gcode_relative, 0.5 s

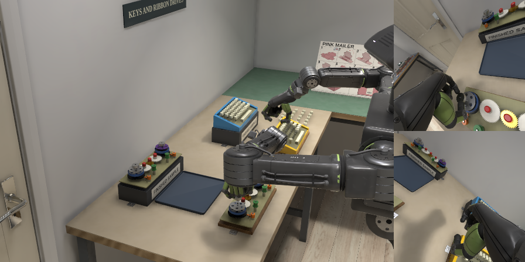R 434 -399 1000, 1 -1 -100, 100 1 1, 18, tips 17 24 107, 17 71 108, 6 44 74, -10 40 66, -22 39 59. L 434 37 913, 0 0 -100, -69 -72 -1, 10, tips 17 -29 107, 18 -63 109, 6 -45 63, -10 -42 56, -22 -42 51. Base. Camera 66 1184 1687, 37 -83 -41, -91 -41 0

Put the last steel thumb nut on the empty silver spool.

T1 G91 G1 X0.0 Y0.0 Z0.0 A0.0 B0.0 C0.0 S18.6
T2 G91 G1 X0.2 Y0.5 Z-7.2 A1.1 B-0.4 C0.0 S0.0
